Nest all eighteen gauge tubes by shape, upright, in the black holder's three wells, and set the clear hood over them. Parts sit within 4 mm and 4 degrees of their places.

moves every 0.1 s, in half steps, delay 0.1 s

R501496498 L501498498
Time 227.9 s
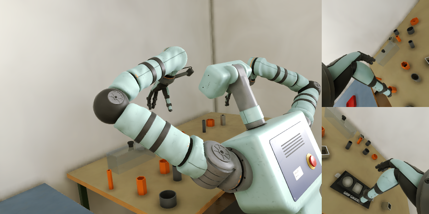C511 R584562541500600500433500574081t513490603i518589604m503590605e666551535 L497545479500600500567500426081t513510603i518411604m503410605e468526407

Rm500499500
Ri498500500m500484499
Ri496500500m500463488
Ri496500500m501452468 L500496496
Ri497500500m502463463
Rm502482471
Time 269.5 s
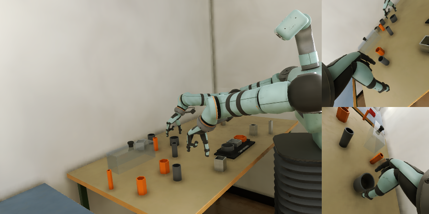C511 R511608589500600500407500462044t513500604i513578606m505536562e604565606 L527586468500600501572500430047t513501605i512420605m505463562e584525391

R503512499t500503500i500498500
R503502499t500506500i500494500m500500499
Rt500499500i500501500m500500501
Rt500502500i500499500m500499500
Rt500497499i500503499m500500501
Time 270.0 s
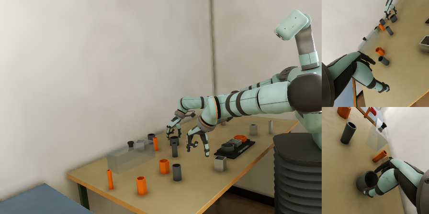C511 R510612589500600500407500462038t513505605i513575606m505537562e604567605 L527586468500600501572500430047t513501605i512420605m505463562e584525391

Rt500500499i500501499
R504498502t500503500i500497500
Rt500505500i500495500
R504498500t500506500i500494500
Ri500496500
Rt500499500i500499500
Rt500504500i500495500m500500499
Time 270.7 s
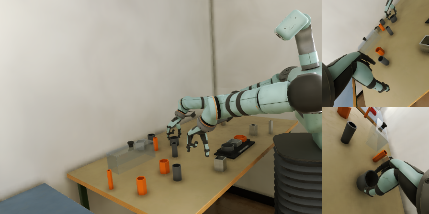C511 R511612589500600500407500462033t513508604i513571605m505537562e604567605 L527586468500600501572500430047t513501605i512420605m505463562e584525391

Rt501509500i501490500m500500497
R502496501t501513499i501487499
R503486499m500500497
R504476500t501514498i501487498m500500497
R509466495
R517456488500498500500m500500497
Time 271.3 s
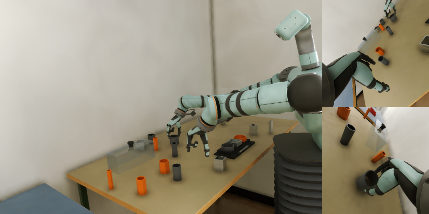C511 R511609589500600500407500462030t513510604i513569605m505537558e604566605 L527586468500600501572500430047t513501605i512420605m505463562e584525391

R539448474501492498500
R562442458499488497500
R575450449498484495500m500500498
R580462443498482495500
R584472440499482493500
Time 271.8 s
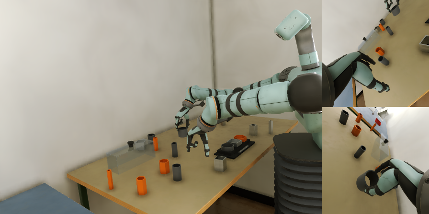C511 R525596579502600500412502453030t513510604i513569605m505537555e611564614 L527586468500600501572500430047t513501605i512420605m505463562e584525391

R586480439497480492500m500501498
R585486438497480492500 L502496501
R585490436499480493500
R587494437499480493500
R587498437500480491500
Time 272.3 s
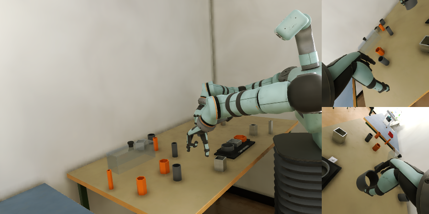C511 R548592562506600501422506438031t513510604i513569605m505538553e618564621 L527586468500600501572500430047t513501605i512420605m505463562e584525391

R585498436500480491500e503506499
R582498439499482493500e500510496
R568502450498486495500
R550508464498490495500
R532512480
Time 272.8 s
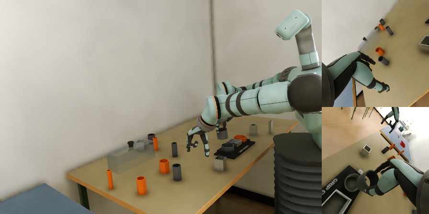C511 R569593546511599503432510427031t513510604i513569605m505538553e619565622 L527586468500600501572500430047t513501605i512420605m505463562e584525391

R516512490
R509512495500498500500
R505510498
R503510499
R502510501
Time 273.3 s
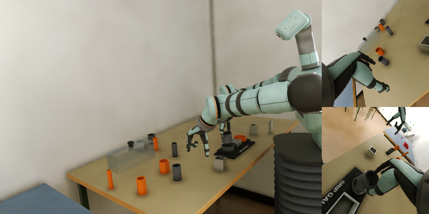C511 R572597544512599503434510426031t513510604i513569605m505538553e620567621 L527586468500600501572500430047t513501605i512420605m505463562e584525391

hold
hold
hold
R505504503
R506510505
R505508504
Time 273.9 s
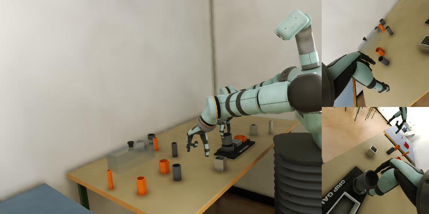C511 R572599544512599503434510426031t513510604i513569605m505538553e621569621 L527586468500600501572500430047t513501605i512420605m505463562e584525391

R503504504
R502502501
R502502501
R500502500
R498502499
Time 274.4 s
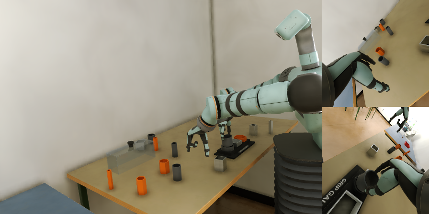C511 R573601545512599503434510426031t513510604i513569605m505538553e622570621 L527586468500600501572500430047t513501605i512420605m505463562e584525391

R506504501497500512500
R514506502495500524500
R514502504496498518500
hold
R503498499499500502500
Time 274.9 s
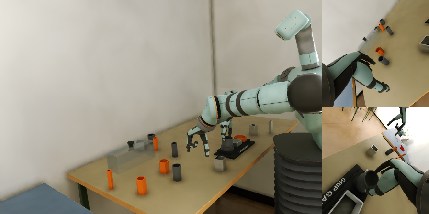C511 R574603545501600500434501425031t513510604i513569605m505538553e628574622 L527586468500600501572500430047t513501605i512420605m505463562e584525391

R501498498
hold
hold
hold
R504508502
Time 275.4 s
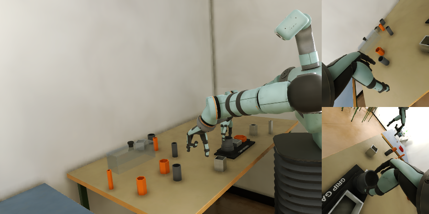C511 R574603545500600500434500425031t513510604i513569605m505538553e628575622 L527586468500600501572500430047t513501605i512420605m505463562e584525391

R504520502
R502524501
R502524501
R502518501502500501500
R503510499
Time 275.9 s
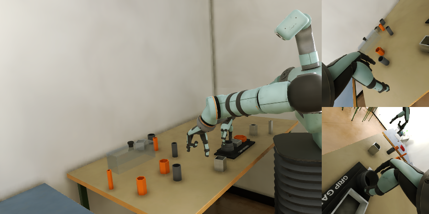C511 R574609545501600500434500425031t513510604i513569605m505538553e630578622 L527586468500600501572500430047t513501605i512420605m505463562e584525391

hold
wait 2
R502498501t500506500i500493500
R502500501t499500500i500499500
Rt500499500i500501500
R502494501t500499500i500502500e502506496
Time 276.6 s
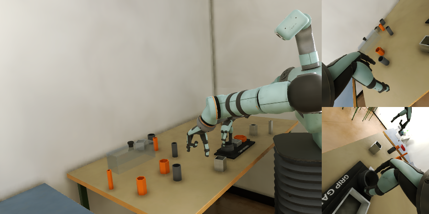C511 R574610545500600500434501425032t513509604i513569605m505538553e631579621 L527586468500600501572500430047t513501605i512420605m505463562e584525391

R502478501t500498500i500502500
R501462503t500497500i500503500
R499450511499504502500t500494500i500505500m500499503
R495444524500508500500m500500505
R489440550500514500500t500497500m500500506
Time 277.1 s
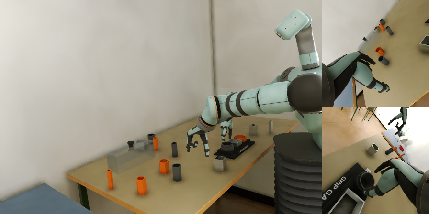C511 R573603546500600500433500426037t513506604i513573605m505538553e629575623 L527586468500600501572500430047t513501605i512420605m505463562e584525392

R486440573500520500500m500500505
R486450586500524500500m500500504
R488460592500528500500m500499503
R490470595500530500500e552468531
R494478597500532500500m500500502e552474525
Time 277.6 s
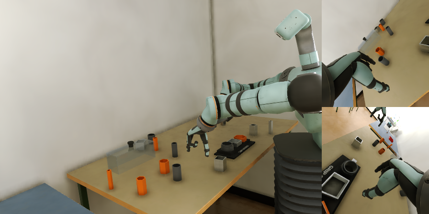C511 R569589566500600500419500441041t513503604i513576605m505537561e637561632 L527586468500600501572500430047t513501605i512420605m505463562e584525391

R497486600500534500500m500500501e556474522
R501490600500532500500
R506494600502532501500
R509498597502532501500
R512498583500526500500
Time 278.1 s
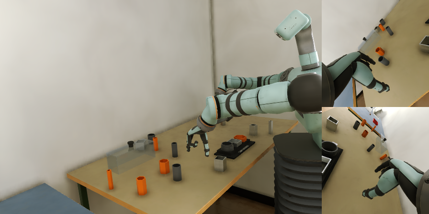C511 R568586594500600499405500468041t513503604i513576605m505537562e653553639 L527586468500600501572500430047t513501605i512420605m505463562e584525391

R511498561500518500500
R507498532503510499500
hold
hold
R503496499
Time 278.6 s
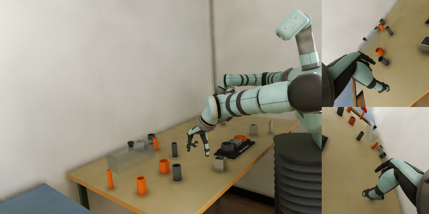C511 R570586608500600500401500483041t513503604i513576605m505537562e661548640 L527586468500600500572500430047t513501605i512420605m505463562e584525391

B500500499
R503498499 B501502493
B503505482
B505508470
B507511458
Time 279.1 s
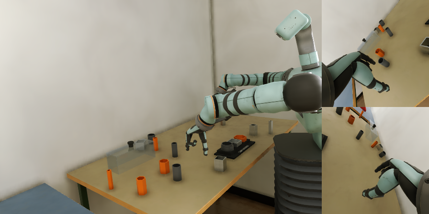C511 R572586610500600500401500485041t513503604i513576605m505537562e664548639 L526586471500600500570500428047t513501605i512420605m505463562e580525393

B509514448
B511516440
B512518433
B513519428
B513519425
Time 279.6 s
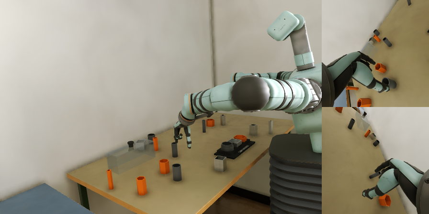C511 R589586621500600500400500506041t513503604i513576605m505537562e685548631 L515586495500600500553500415047t513501605i512420605m505463562e552525408

B513519426
B513519429
B512518434
B510516441
B508513449
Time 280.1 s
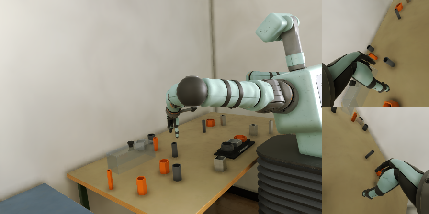C511 R614586631500600500406500533041t513503604i513576605m505537562e710548614 L508586530500600500528500404047t513501605i512420605m505463562e520525436

B507511460
B505508472
B503504484
hold
hold
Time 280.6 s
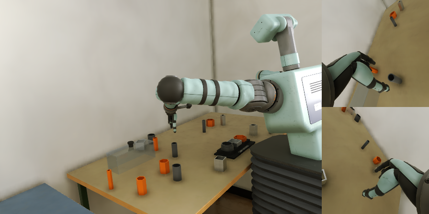C511 R628586633500600500411500546041t513503604i513576605m505537562e720548603 L509586548500600500515500401047t513501605i512420605m505463562e508525453

hold
L492498516500496500500t500495500i500505500 B500500500
L478498538500492500500
L468498558500490500500
L460498570500486500500
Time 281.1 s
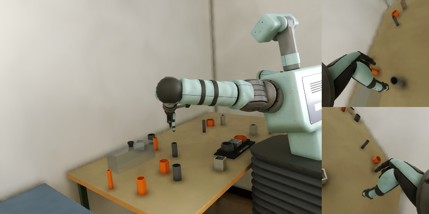C511 R628586633500600500411500546041t513503604i513576605m505537562e720548603 L507586552500600500517500402042t513498605i512424605m505463562e506527457

L455498581502480501500t500493500i501507500m500500499
L451498590501478503500t500499500i500502500m499500500
L449504593501478503500t500494500i500507500m500500499
L449510593501478503500t500502500i500497500m500500501
L450518591501478503500
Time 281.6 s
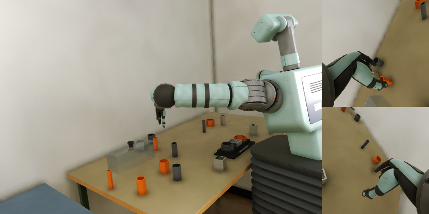C511 R628586633500600500411500546041t513503604i513576605m505537562e720548603 L494587576501600500534499406035t513493605i513429605m505463562e503534480

L451526590501480503500e527528608
L454538584503482504500
L458546575503482504500
L472548551503488504500
L486540524503494504500
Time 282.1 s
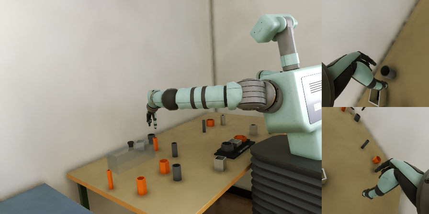C511 R628586633500600500411500546041t513503604i513576605m505537562e720548603 L480596600501600499551498414038t513495605i513426605m505463563e511544509

L495528506
L498518499
L501508498
hold
hold
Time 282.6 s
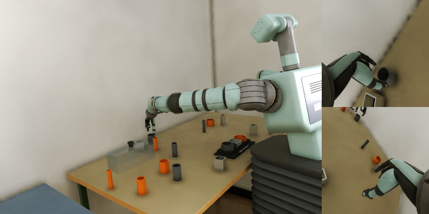C511 R628586633500600500411500546041t513503604i513576605m505537562e720548603 L478604604500600500553500415038t513495605i513426605m505463563e515549515

hold
hold
hold
L499496493
hold
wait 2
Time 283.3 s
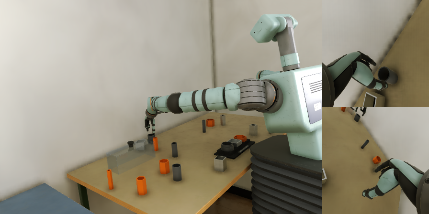C511 R628586633500600500411500546041t513503604i513576605m505537562e720548603 L477604603500600500553500415038t513495605i513426605m505463563e515549514

L504514497t500499500i500501500
L503528499t500494500i500506500m500500499
L503522499t500499500i500501500
L504510497t500494500i500506500
L502504496t500501500i500499500
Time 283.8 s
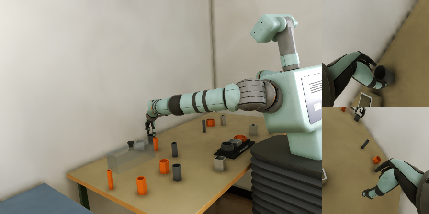C511 R628586633500600500411500546041t513503604i513576605m505537562e720548603 L478609604500600500553500415033t513492605i513429605m505463562e516551516

hold
hold
hold
R482496509500502500500 Lt500498500i500503500
R464496520500506500500 L502498496t500496500i500504500
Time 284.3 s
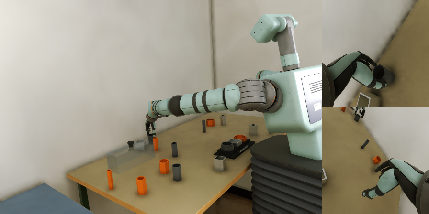C511 R628586633500600500411500546041t513503604i513576605m505537562e720548603 L478610604500600500553500415034t513493605i513429605m505463562e517552516

R447498532500508500500 Li500505500
R434498542502510501500 Lt500496500i500505500
R421498546502512501500 Lt500496500i500505500
R413498552502514501500 Lt500496500i500505500
R413504554502516501500 L503496495t500499500i500502500
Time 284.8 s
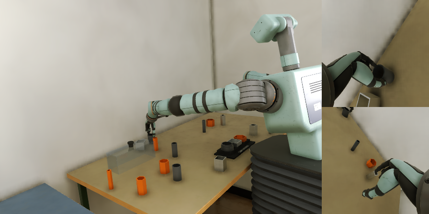C511 R610587645500600499416501554041t513503604i513576605m505537562e702555612 L478610604500600500553500415027t513488605i513435606m505463562e517552516

R413512554502516501500 L503494495t500494499i501507499m500500499
R413520552504516502500 L503486495t500489498i501511498m500500497
R416528551504514502500 L504476495t500488498i501512498
R421540549504512502500 L510468494500502500500t501486498i501513498m500500497
R431552543504512502500 L518460491498506499500m500500497
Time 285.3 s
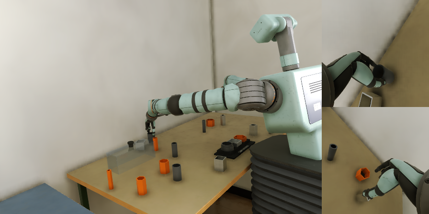C511 R586593660500600498424501565041t513503604i513576605m505537562e673560616 L478607603500600500553500415025t513487604i513436605m505463559e516551515

R451552528504508500500 L540450481499518497500
R473546516504506500500 L561444469499530497500t501487498m500500497e470468451
R490532506 L572450461499534497500e474470448
R502520501 L574462460497536496500
R504510497 L573470462495536496500m500500498
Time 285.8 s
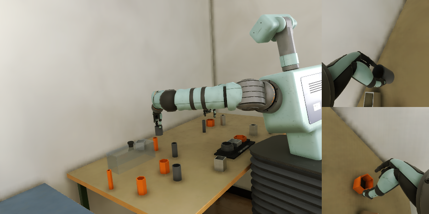C511 R576605666501600500428501570041t513503604i513576605m505537562e656563612 L492595597501600499532499405025t513487604i513436606m505463555e509543503

L573476463495536496500
L571480463498538495500
R503496499 L569484462498538495500m500499499
L572484461497538496500
L572486461495536497500
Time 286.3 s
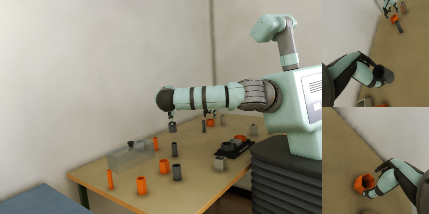C511 R576607666500600500428500570041t513503604i513576605m505537562e656564612 L511590586502600497498497400025t513487604i513436606m505463553e505540492

L572488461495536496500
L571490458497538496500
L571494458496538498500
L573494457495536497500
L574496455495536497500e499496497
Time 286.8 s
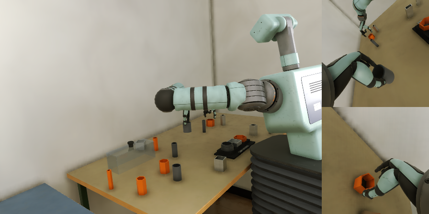C511 R576607666500600500428500570041t513503604i513576605m505537562e656564612 L530588575501600493464494407025t513487604i513436606m505462553e504539486

L574496455496538498500
L575496454496538498500
L579498451496536498500
L580498447496536498500
L580496447496538498500
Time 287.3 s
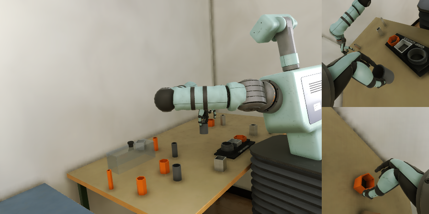C511 R576607667500600500428500570041t513503604i513576605m505537562e656564612 L551588562498599490434491425025t513487604i513436606m505462553e504538485

L586496445494538499500
L584498444496536500500
L571502452496528498500
L552506465496520498500
L533510478498512499500
